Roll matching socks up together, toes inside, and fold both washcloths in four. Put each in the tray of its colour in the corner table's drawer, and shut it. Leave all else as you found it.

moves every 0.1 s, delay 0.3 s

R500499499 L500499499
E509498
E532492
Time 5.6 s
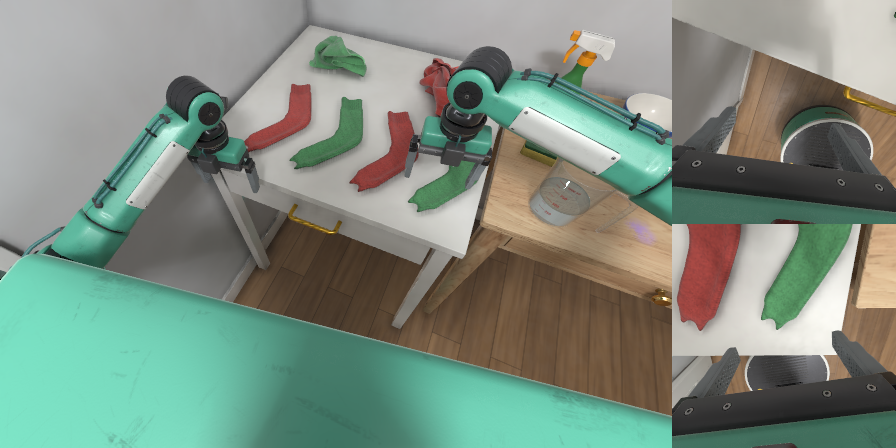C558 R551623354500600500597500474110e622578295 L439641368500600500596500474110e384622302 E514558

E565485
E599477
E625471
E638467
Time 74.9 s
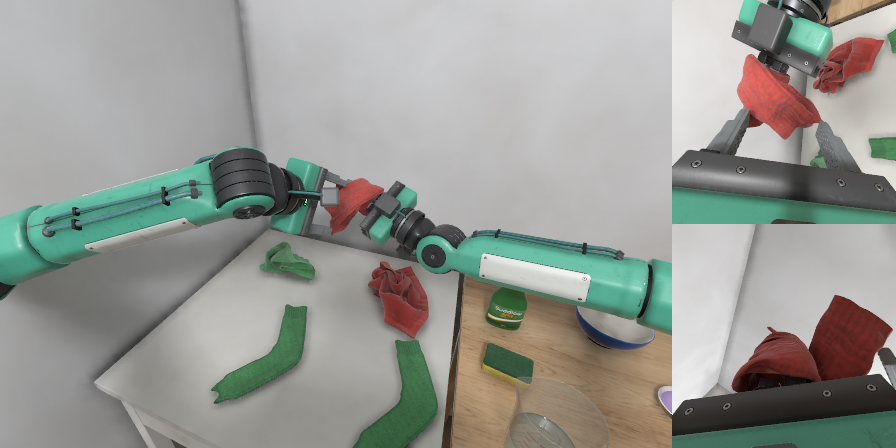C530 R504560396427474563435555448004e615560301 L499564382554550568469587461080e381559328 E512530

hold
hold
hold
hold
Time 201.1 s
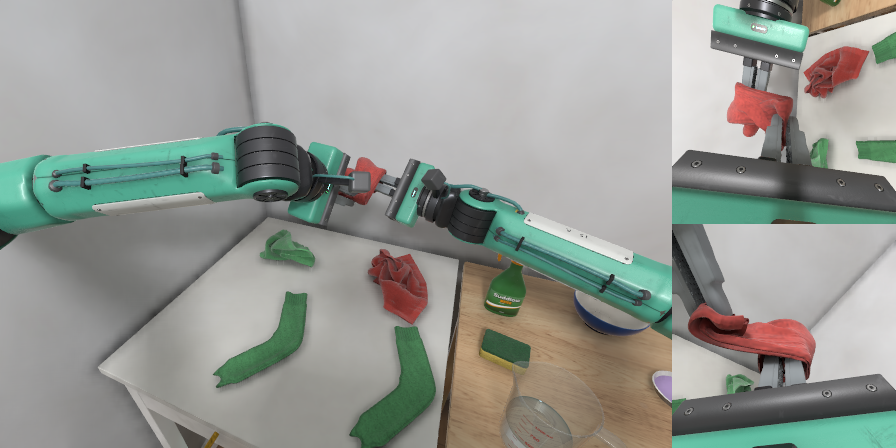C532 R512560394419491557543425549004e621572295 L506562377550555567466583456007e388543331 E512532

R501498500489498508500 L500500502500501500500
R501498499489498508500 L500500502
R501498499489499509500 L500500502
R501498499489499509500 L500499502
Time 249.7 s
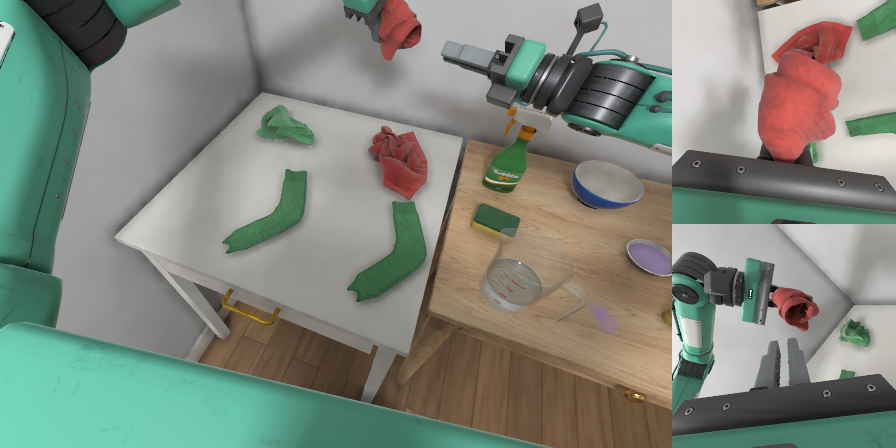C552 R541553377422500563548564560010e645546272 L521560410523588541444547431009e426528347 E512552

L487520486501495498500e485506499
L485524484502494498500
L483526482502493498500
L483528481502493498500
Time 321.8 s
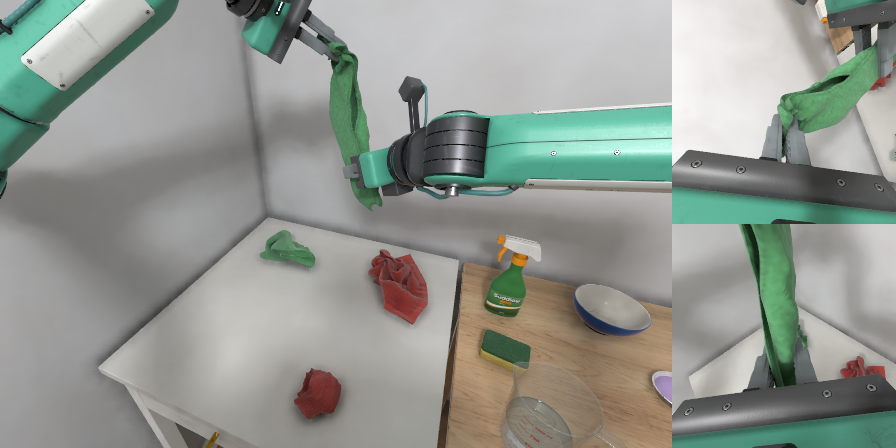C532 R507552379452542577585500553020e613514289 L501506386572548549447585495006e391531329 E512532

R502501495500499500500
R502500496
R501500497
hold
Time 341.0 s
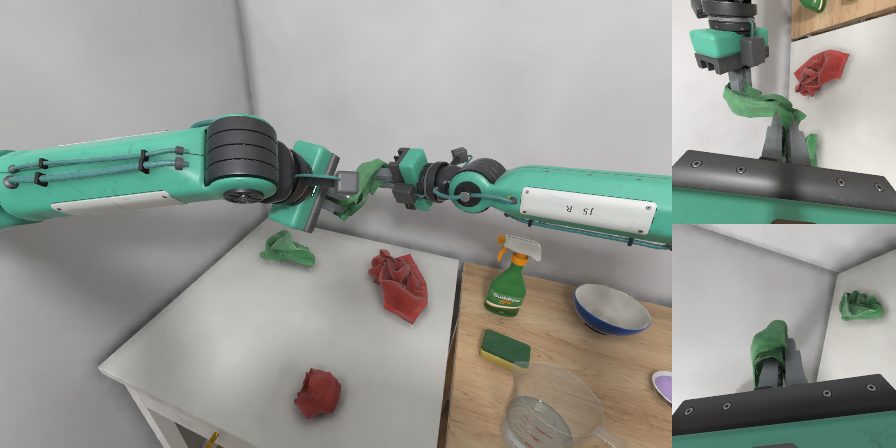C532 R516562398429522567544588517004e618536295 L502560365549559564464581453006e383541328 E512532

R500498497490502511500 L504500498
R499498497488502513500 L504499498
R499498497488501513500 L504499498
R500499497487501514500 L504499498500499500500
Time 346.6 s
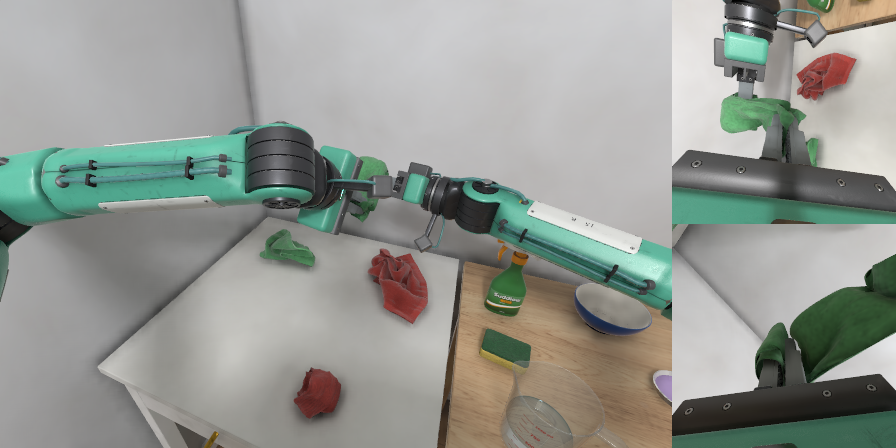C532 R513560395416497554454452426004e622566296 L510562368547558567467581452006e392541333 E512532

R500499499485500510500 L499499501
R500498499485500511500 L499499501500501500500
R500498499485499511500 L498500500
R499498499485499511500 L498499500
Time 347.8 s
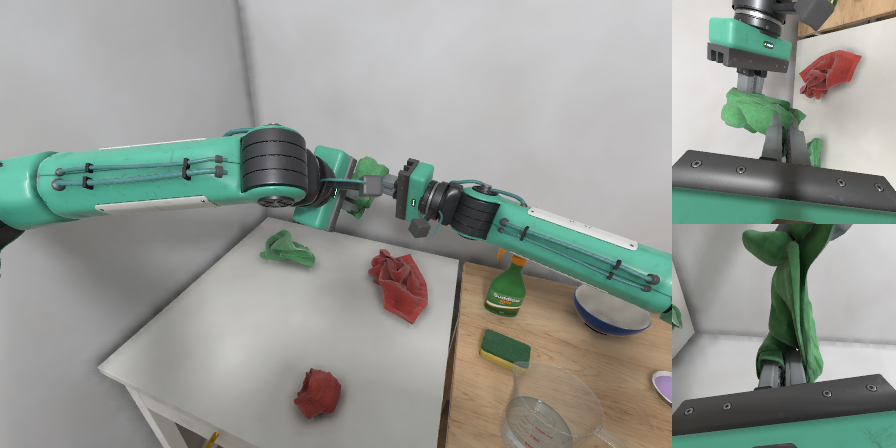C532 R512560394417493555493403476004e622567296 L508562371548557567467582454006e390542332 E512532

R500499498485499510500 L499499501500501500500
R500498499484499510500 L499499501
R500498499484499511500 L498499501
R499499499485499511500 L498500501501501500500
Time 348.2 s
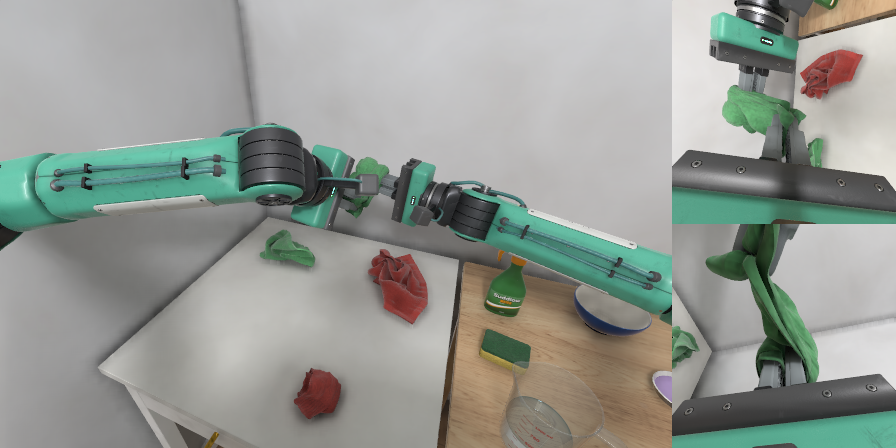C532 R512560394417492555508400498004e622567296 L507562373549557566467582454006e389542332 E512532

R500499499485500511500 L498500501
R500498499485499510500 L498500501
R501498499487499509500
R501498499490499507500 L499500500
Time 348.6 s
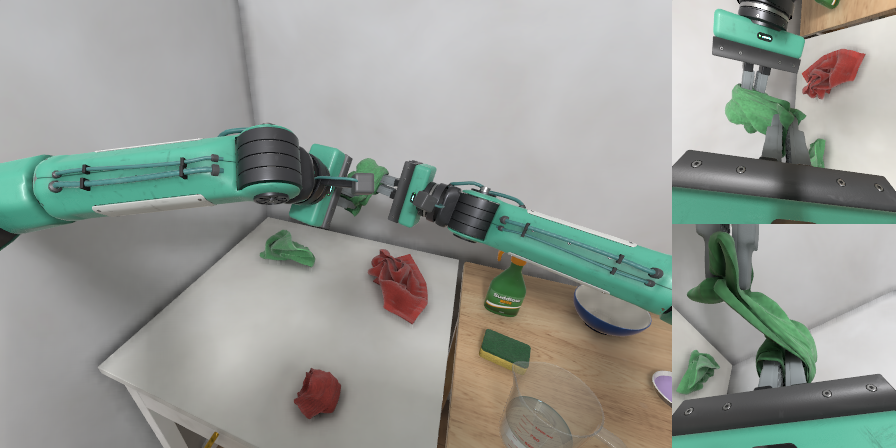C532 R512560394418491556524405520004e622566296 L507562374550556566467583455006e388543332 E512532

R500499499503500498500 L500499498
hold
hold
L500500498
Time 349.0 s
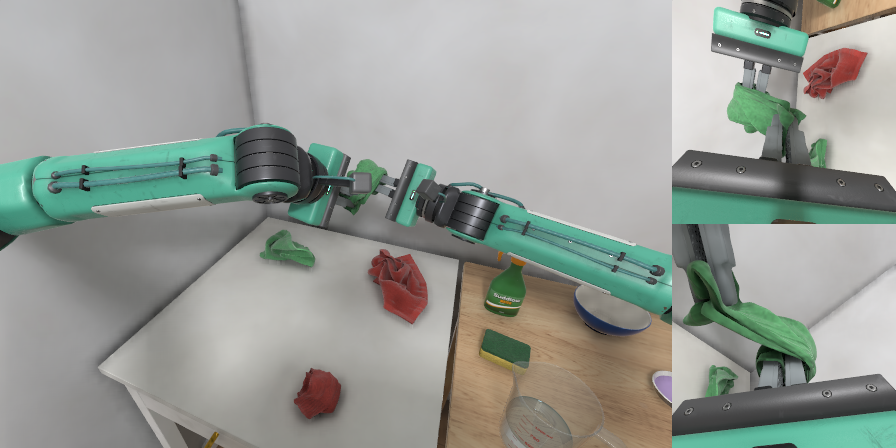C532 R512560394418491557534412534004e622566296 L506562375550555567467583456006e388544331 E512532

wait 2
R501498499499500501500
R501498499496500503500 L500500499
R502499499493499505500 L500500500
R502499499489498508500 L500500502
R502499499486498510500 L500500503500501500500
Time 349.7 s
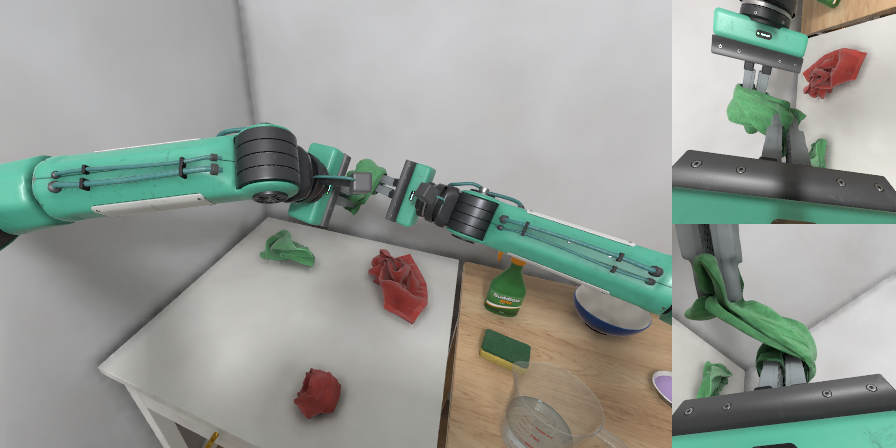C532 R511560394418491557531410530004e622566296 L506562375550556566467583455006e388543331 E512532

R501498499484499511500 L500500503
R501498499484499511500 L500500503
R501498499485498511500 L500500503
R502498499485498511500 L501500504
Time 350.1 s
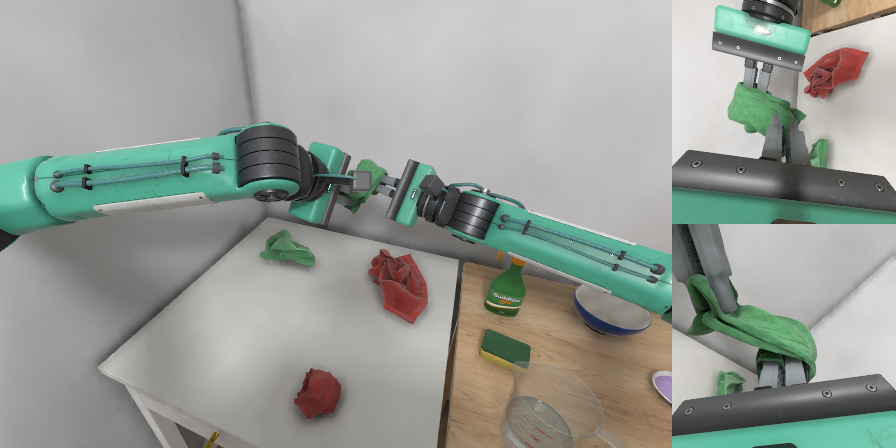C532 R512560394418490557540419544004e622566296 L507562376550555566467583456006e388544331 E512532

R501498499484498512500 L501500504501500500500
R501498499484498512500 L500499503
R501498499484498511500 L500499503
R501498499485498511500 L500499504500500500500
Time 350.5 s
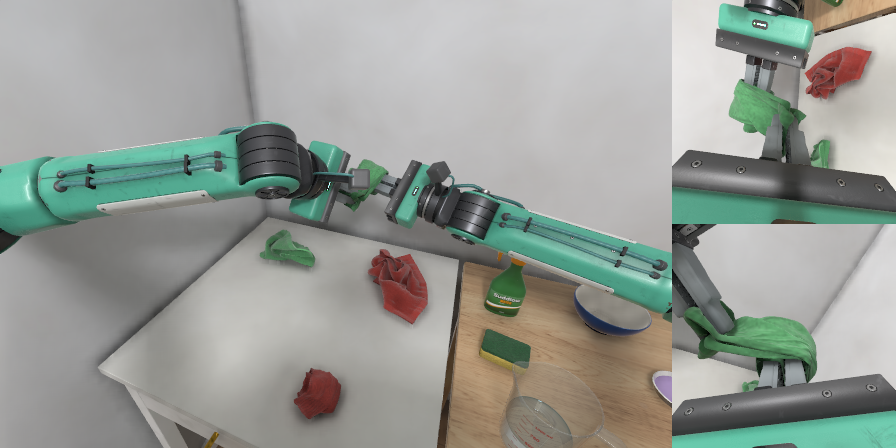C532 R512560394419490557550439561004e622565296 L507563379551555566467583456006e388544332 E512532

R501498499485498512500 L500499503
R501499499485497512500 L500499503501500500500
R501498499485497511500 L501499504
R501497498485498511500 L501499504
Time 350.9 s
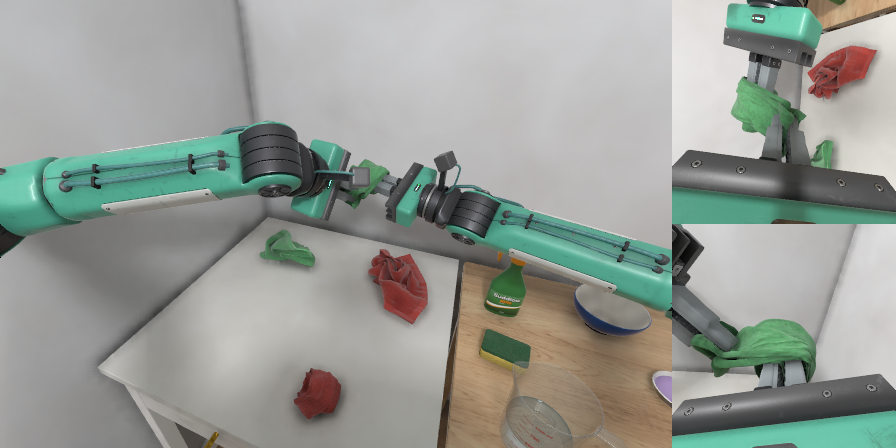C532 R512560394419489558557463574004e622564296 L507562381551554567467584457006e388545332 E512532

R501497498488499509500 L500499502
R501498498492499506500 L499500501
R501498499496499503500
hold
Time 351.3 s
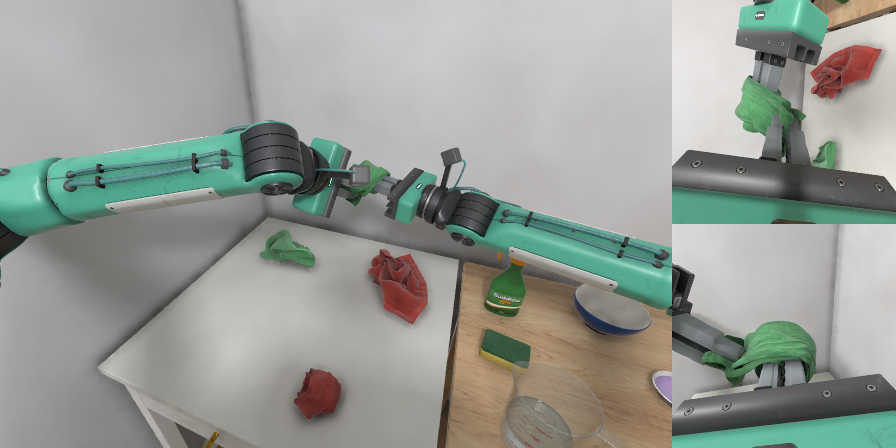C532 R512560394419488557558490581004e622562296 L508562383551553567467585458006e389545332 E512532

hold
hold
R501497498
hold
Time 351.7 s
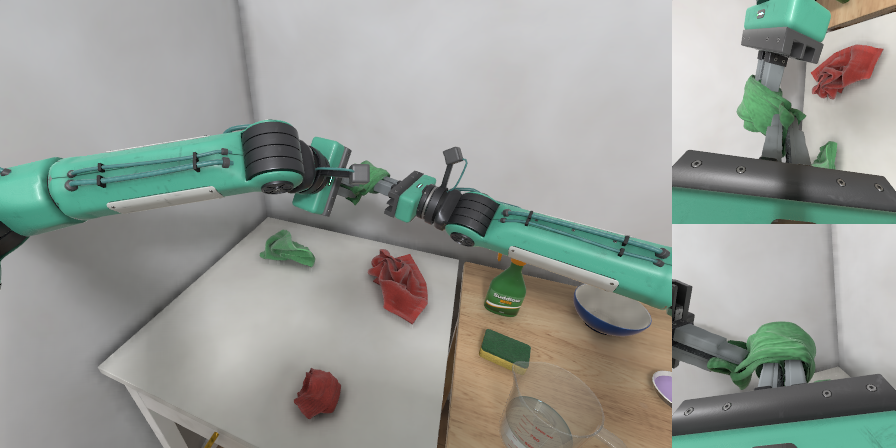C532 R512560394419488557558500582004e622562296 L507562383552553567467585458006e389545332 E512532

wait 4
L500499499500500500500
hold
hold
hold
L500500498500500500540
L500500498500500500540
L499500499500500501540
L500499499500500501540
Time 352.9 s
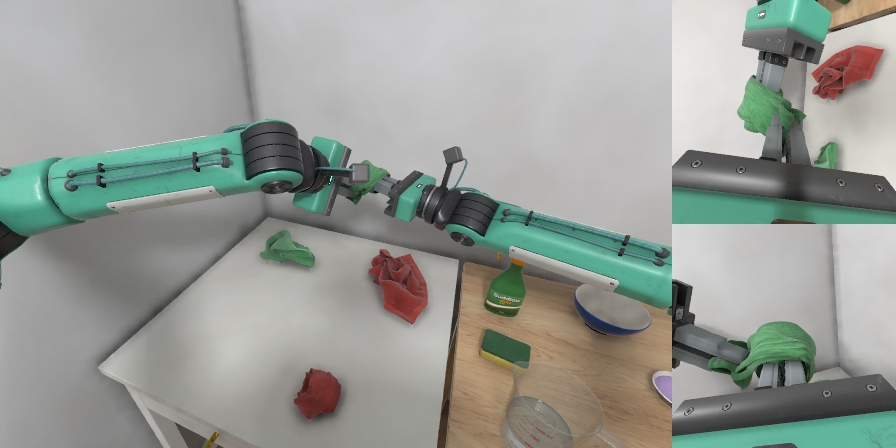C532 R512560394419488557558500582004e622562296 L508562383552553567468585458006e389545332 E512532

L500499499500499500522
hold
L500499499500500500500
hold
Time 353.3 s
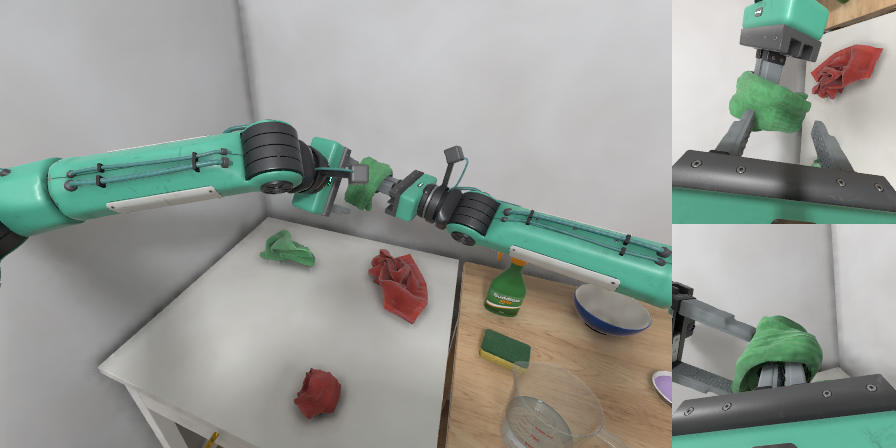C532 R512560394419488557558500582004e622561296 L507562383552553567467585458070e389545332 E512532

hold
hold
hold
R501500500498500502500
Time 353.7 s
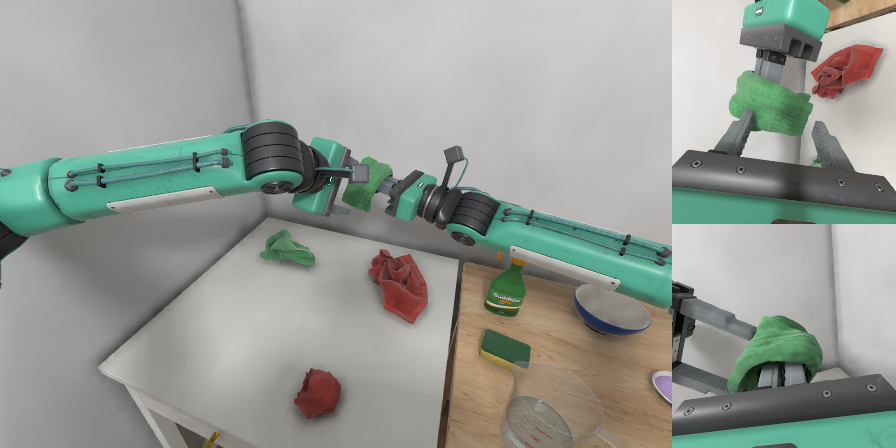C532 R512560394419488557558500582004e622561296 L507562383552553567467585458070e389545332 E512532

R503500502495500503500
R504500504492499505500 L501499498
R505499506490499507500
R505500506489499507500
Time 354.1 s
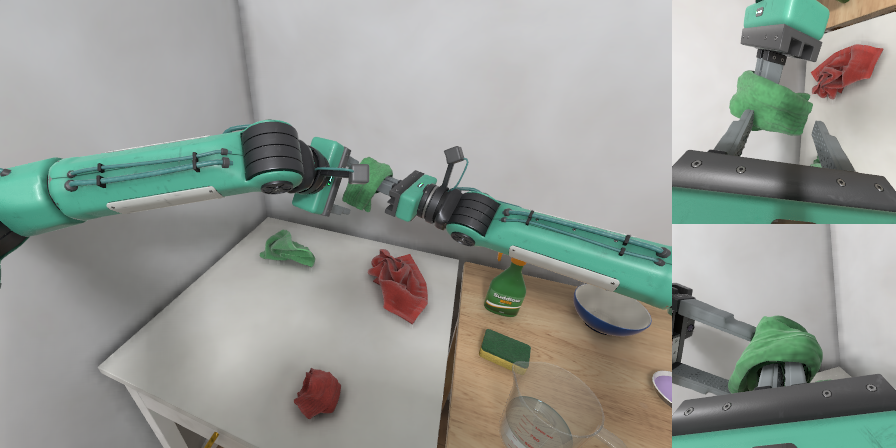C532 R512560395419488558558502582004e622562296 L507562384552553567467585458070e389545332 E512532

R505499506489499507500 L500499499
R504499505489499507500
R503500503489499507500
R503500502489500507500
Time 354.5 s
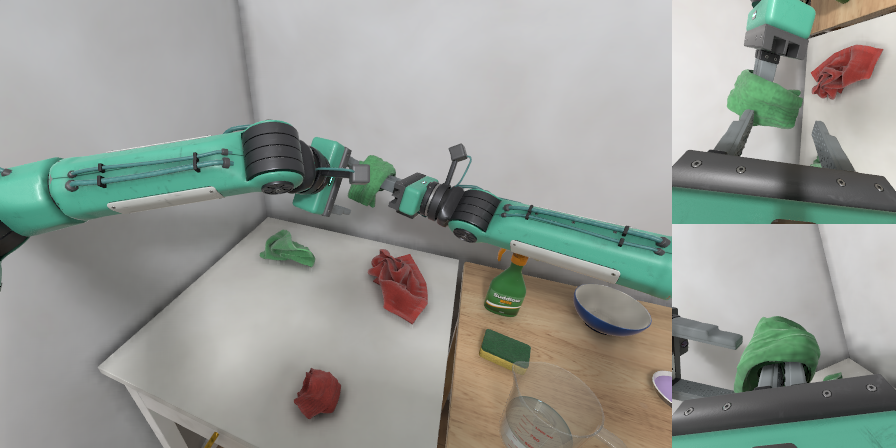C532 R515560398419489558555520581004e621557296 L508562383552553567467585458070e389545332 E512532

R503499502489500507500
R503498502489499507500
R502499502489499507500
R502500501489499507500
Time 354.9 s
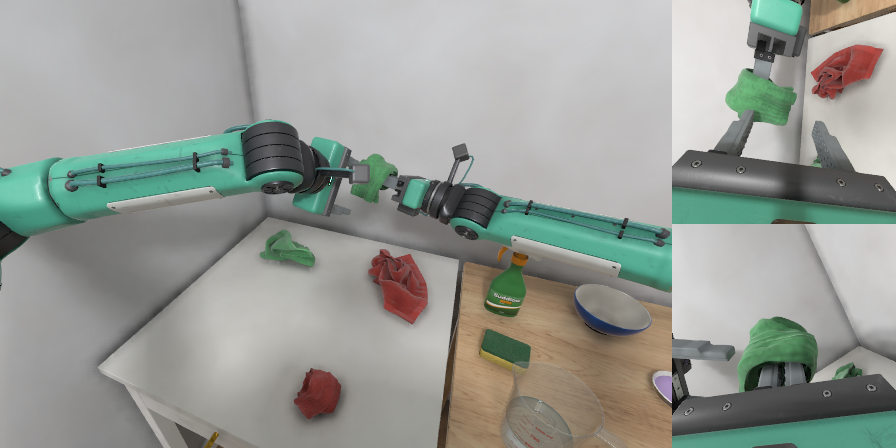C532 R516561400420490559552538577004e620554297 L507562383552553567467585458070e389545332 E512532

R502499501489499507500
R502499501489499507500
R502499502489499507500
R502499502489499507500
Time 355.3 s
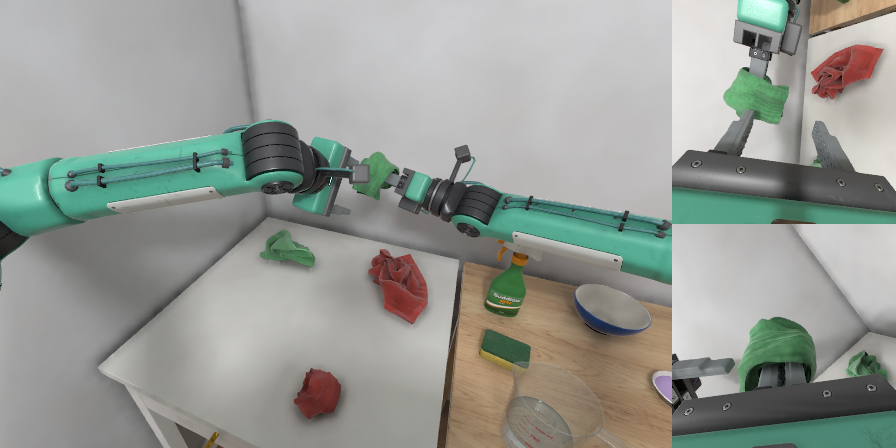C532 R517560401420491559546555570004e620551297 L507562383552553567467585458070e389545332 E512532

R502499501490500507500
R502500501492500505500
R502499500494499504500
R501498499496499502500
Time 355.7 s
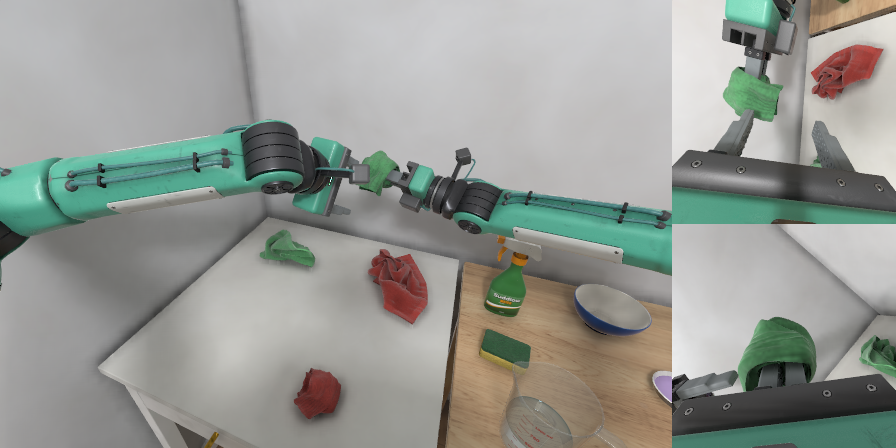C532 R518560402420492560538570560004e619547297 L507562383552553567467585458070e389545332 E512532

hold
hold
hold
hold
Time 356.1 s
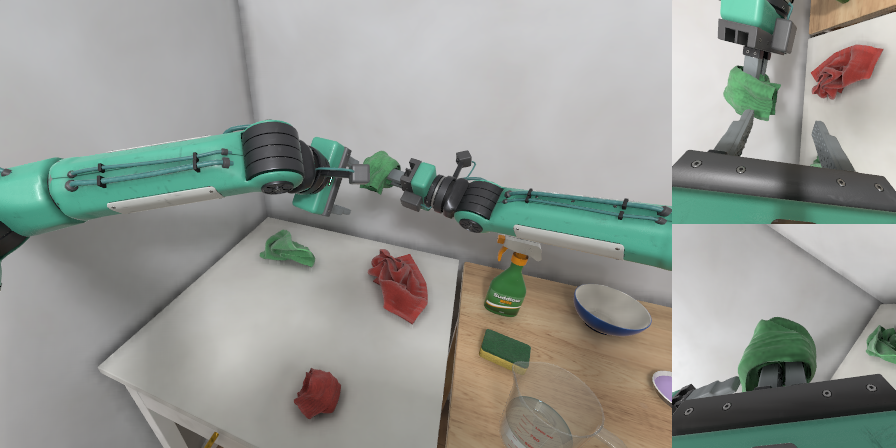C532 R518560403420493560534576555004e618545297 L507562383552553567467585458070e389545332 E512532

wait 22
L500497500500500501540
L501494502499499502500
L502491503498499503500
L503488505498500503500
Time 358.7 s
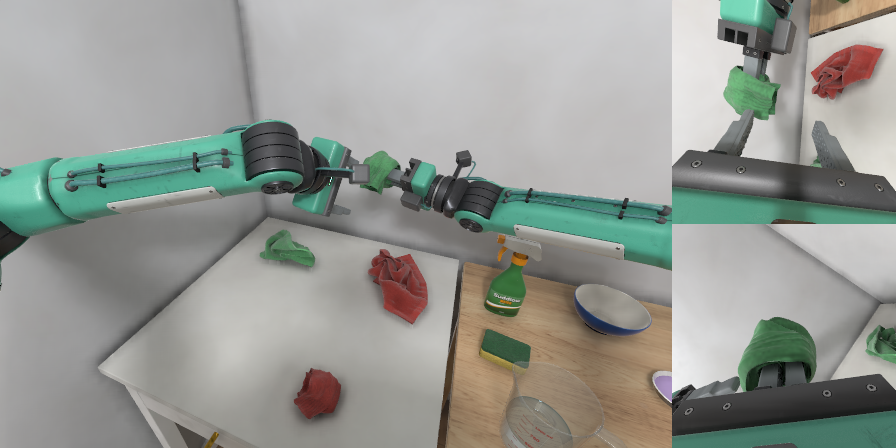C532 R518561403420493560534576555004e618544297 L507562383551553567467585458070e389545332 E512532

L504485506497500504500
L504482507497499506500
L505481508497499506500
L505482509496500506500
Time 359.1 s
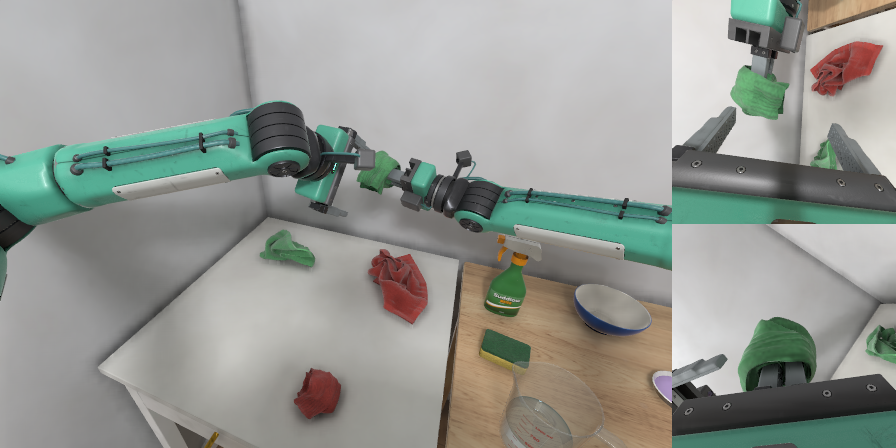C532 R518561403420493560534576555004e618544297 L508558386549557566464582455110e391542333 E512532

L505486510494499507500
L506492511492499508500
L508499511491499508500
L508504510490499508500
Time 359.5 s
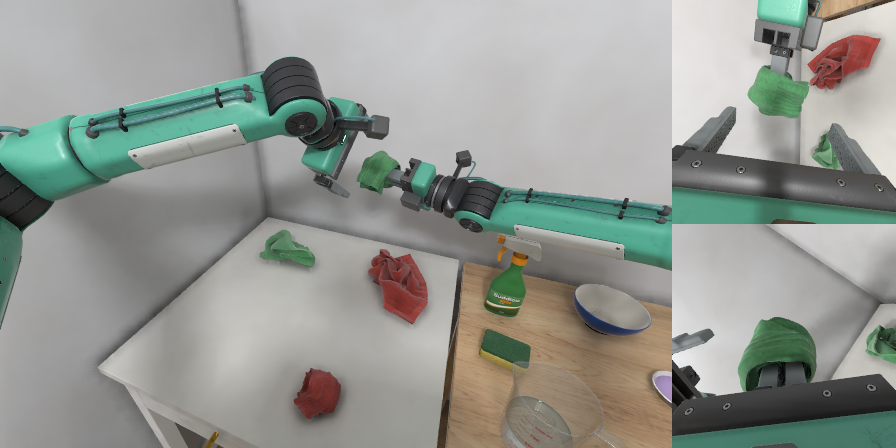C532 R518561403420493560534576555004e618544297 L510551390543565562457575450110e398536335 E512532

L507506510490499508500
L507507509490499508500e531493507
L507509509491499507500
L507511510492499506500
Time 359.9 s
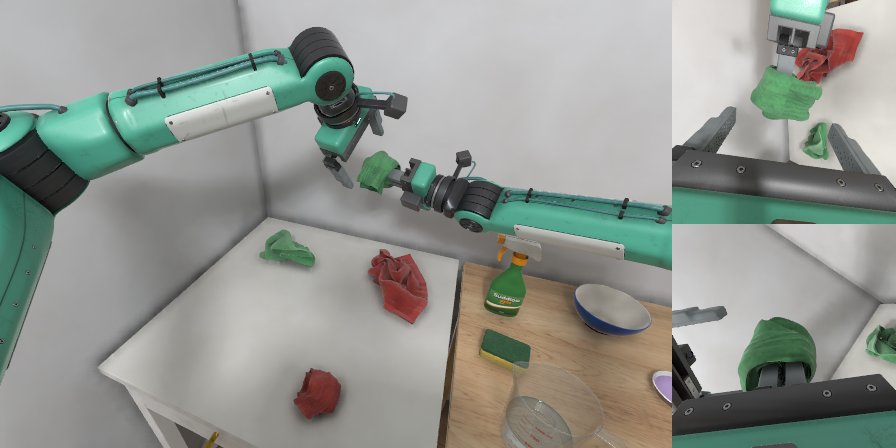C532 R518561403420493560534576555004e618544297 L513552395533578553449562440110e409532337 E512532

L506515510495499504500
L506517509
L505518508500500500500
L504517508500500500500
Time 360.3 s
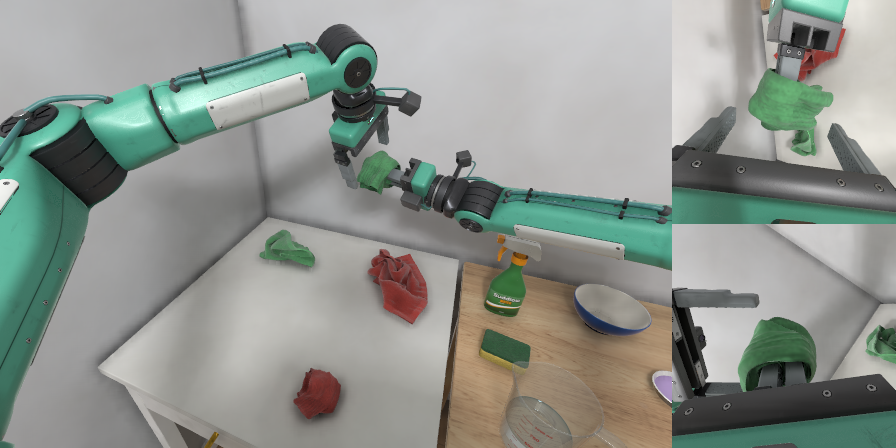C532 R518560403420493560534576555004e618544297 L516556400524588542445548432110e420530340 E512532

L504515507
L504513505
L502510503
L501506502
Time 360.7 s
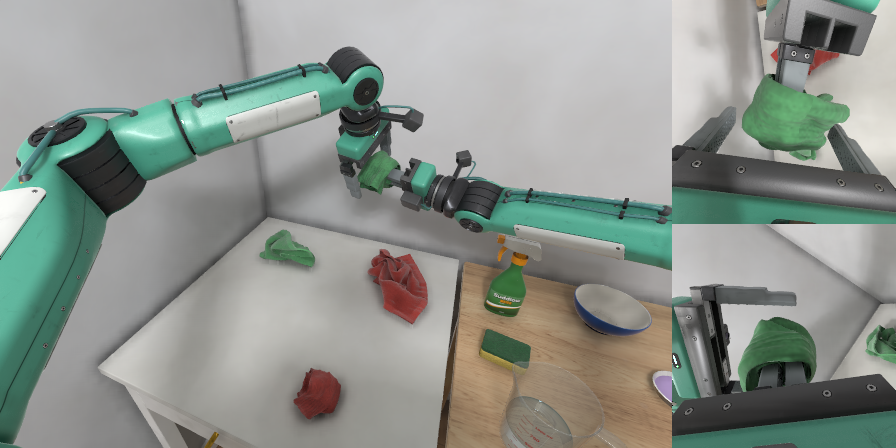C532 R518561403420493560534576555004e618544297 L519564403523588541444547431110e424534341 E512532

hold
L500500499
hold
hold
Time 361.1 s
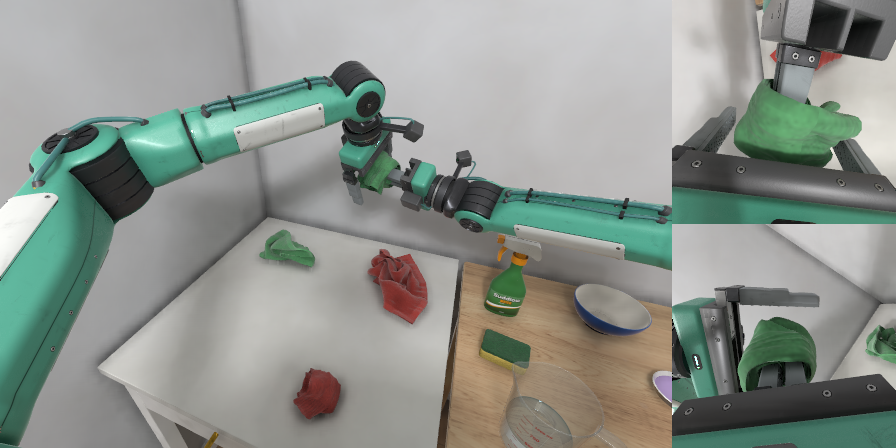C532 R518561403420493560534576555004e618544297 L520568405523588541444547431110e425536342 E512532

L500500500500500500460
L500500500500500500460
L500500500500500500460
L500499500500500500490
L501500500500500500490
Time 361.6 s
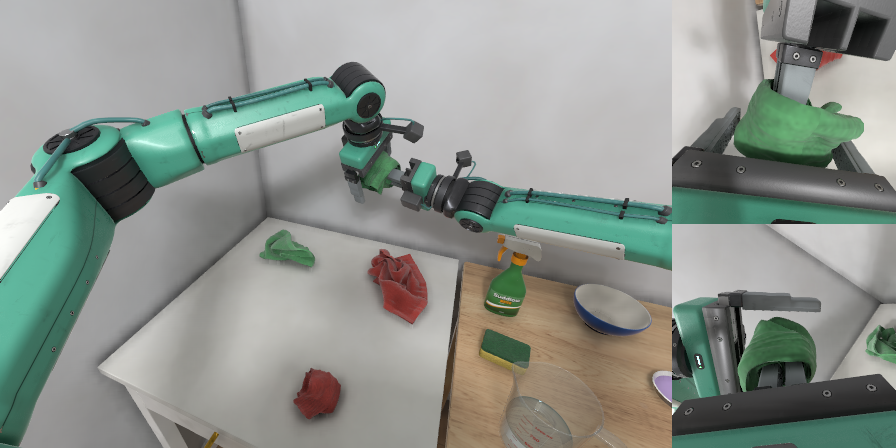C532 R518560403420493560534576555004e618544297 L520569406523588541444547431089e425536342 E512532

L501500499500500500490
L500499499500500500490
L500499499500500500490e503499500
Le503499500
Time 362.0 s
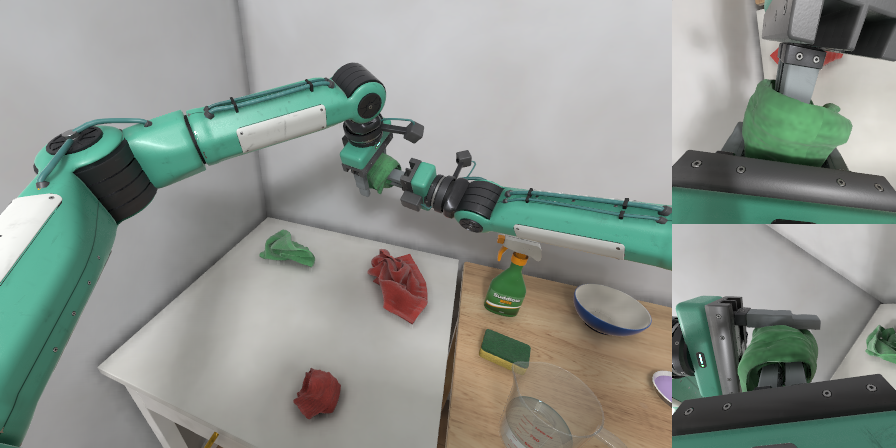C532 R518561403420493560534576555004e618544297 L520569406523588541444547431057e426537342 E512532

L500499499501500500497
hold
hold
L499499498500500500497
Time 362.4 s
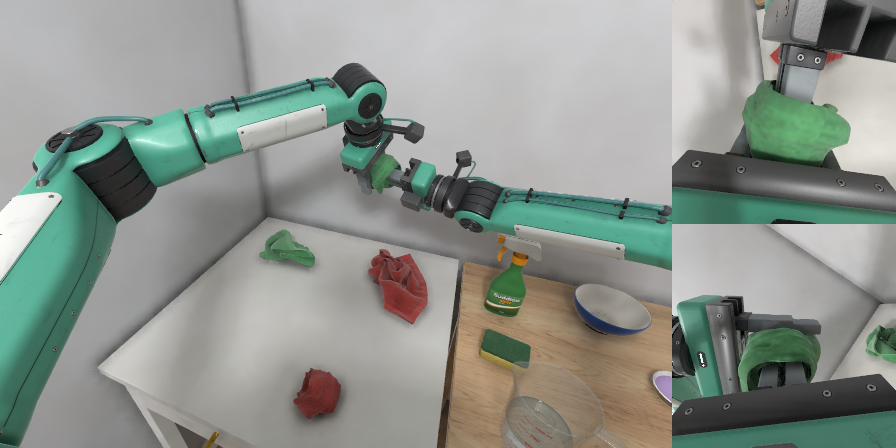C532 R518561403420493560534576555004e618544297 L520569406523588541444547431046e426536342 E512532

hold
L500499499500500500497
L500499499
L500499498500500500497
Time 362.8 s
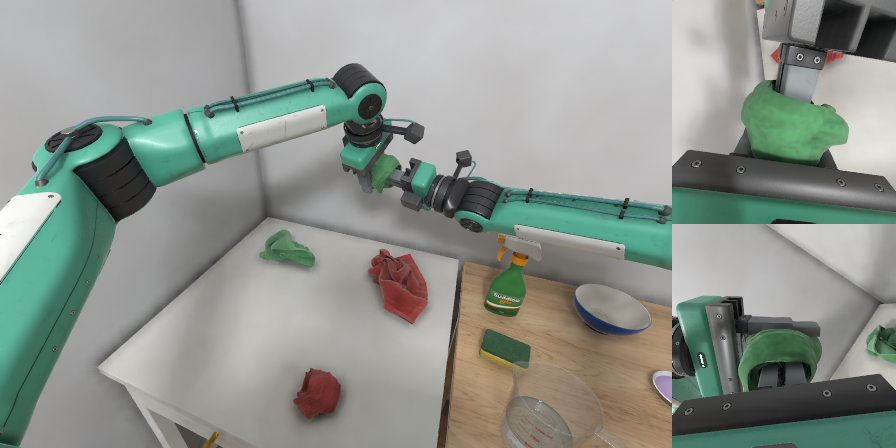C532 R518561403420493560534576555004e618544297 L520569406523588542444547431044e426536342 E512532

hold
hold
hold
hold
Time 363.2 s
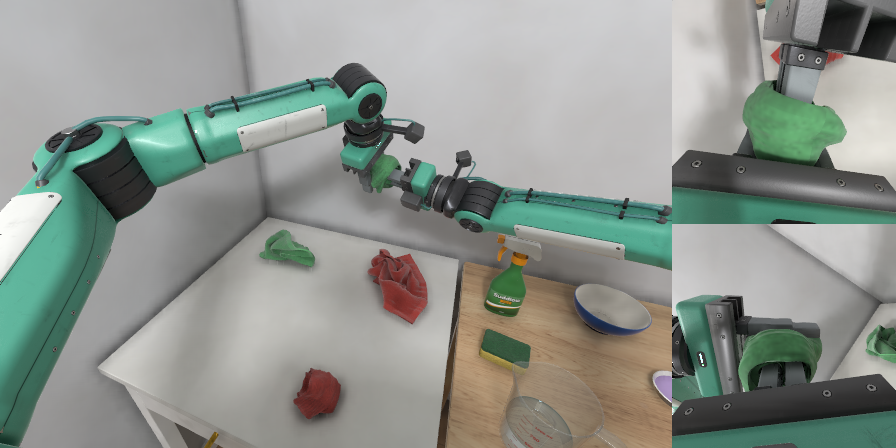C532 R518561402420493560534576555004e618544297 L521569406523588541444547431039e426536342 E512532

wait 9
R500499499
R501499498
R502499497
R503499497e500499500 L499499499
R503499497e500500500
R503499496e500499500
R503500496e501500499
R503499496e500499500 L499499499500500500497
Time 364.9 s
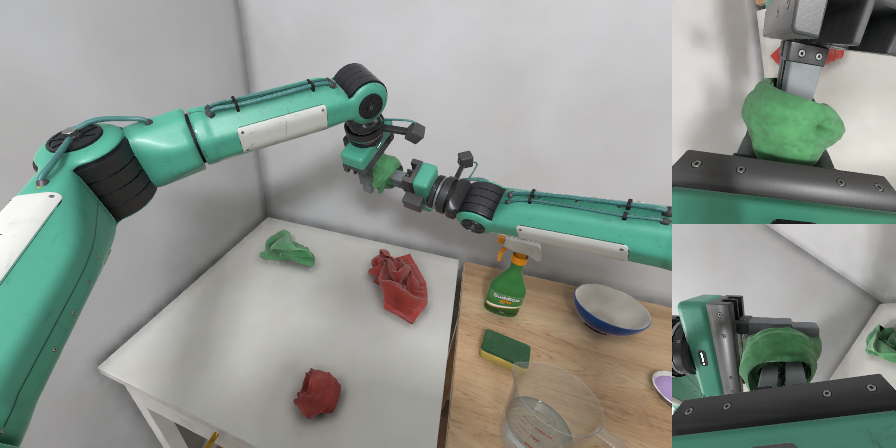C532 R519561402420493560534576555004e618544296 L521569406523588541444547431039e426536342 E512532

R503499496 L499499499500500500496
R503499497 L499499499500500500509
R502500497
R502500496
